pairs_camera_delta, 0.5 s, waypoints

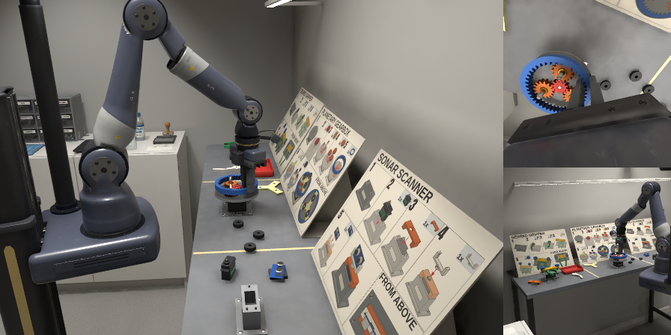R -11 56 1151, 0 94 33, 62 26 -74, 13. Base. Camera 529, -1 -94 -33

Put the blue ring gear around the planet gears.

position x=+0 y=+12 z=+4 rotation rx=+0.1 ry=-0.3 rz=+0.0 grip=-13 | base forward=+0 left=+0 turn_left=+0.0
